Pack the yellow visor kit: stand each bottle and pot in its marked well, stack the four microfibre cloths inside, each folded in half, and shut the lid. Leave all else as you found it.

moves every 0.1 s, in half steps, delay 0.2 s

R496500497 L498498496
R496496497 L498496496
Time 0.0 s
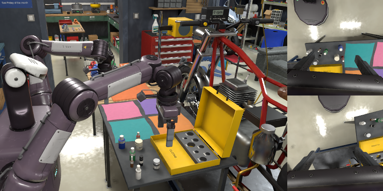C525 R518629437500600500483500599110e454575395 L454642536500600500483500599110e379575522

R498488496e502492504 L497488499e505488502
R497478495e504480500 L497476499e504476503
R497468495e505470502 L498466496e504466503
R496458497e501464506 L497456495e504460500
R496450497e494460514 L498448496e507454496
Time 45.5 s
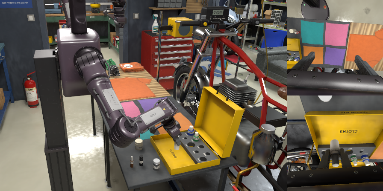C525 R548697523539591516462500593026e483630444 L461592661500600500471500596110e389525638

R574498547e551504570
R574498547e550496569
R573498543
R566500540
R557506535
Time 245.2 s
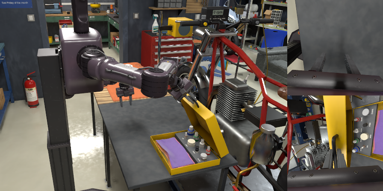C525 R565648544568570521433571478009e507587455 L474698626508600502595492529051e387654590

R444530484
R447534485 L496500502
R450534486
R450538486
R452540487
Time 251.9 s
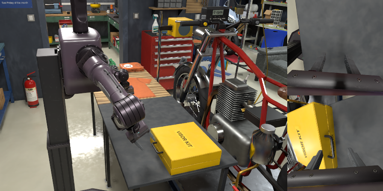C525 R508700522552584517420555475068e486606440 L474698626508600502595492529051e387654590

R483482489497500511507
R484486491496500509500
R486488491496500509504
R490492494
R492496498499500503500
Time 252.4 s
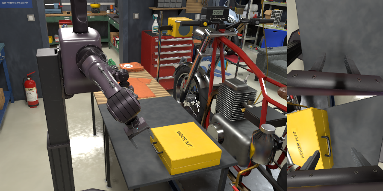C525 R504695519543589514415546473085e482599435 L474698626508600502595492529051e387654590

R493498499499500503500
hold
hold
hold
hold
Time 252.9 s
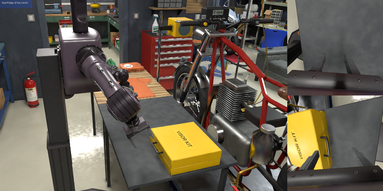C525 R503694518540591513414542473089e482598435 L474698626508600502595492529051e387654590

hold
hold
hold
hold
hold
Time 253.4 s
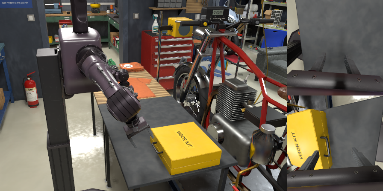C525 R503694518540591513414542473089e482598435 L474698626508600502595492529051e387654590

hold
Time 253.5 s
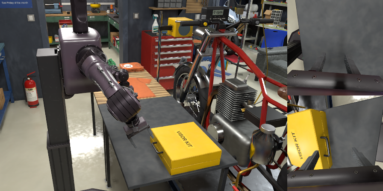C525 R503694518540591513414542473089e482598435 L474698626508600502595492529051e387654590

hold
R498500501
done
